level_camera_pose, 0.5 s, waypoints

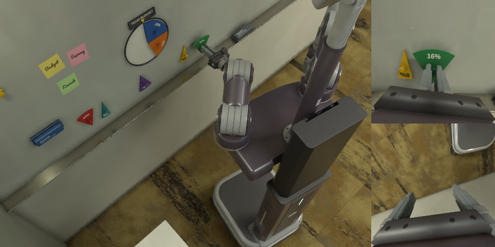R 549 1384 1145, 0 100 0, -87 0 -49, 94. L 19 1301 1210, -66 0 76, 75 15 65, 13. Base. Camera 2237, -5 86 52, 100 6 0
R637846536500600500413500451094 L505825552434500576575515565013 B500500500

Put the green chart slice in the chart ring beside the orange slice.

L491815537434500575535588531007
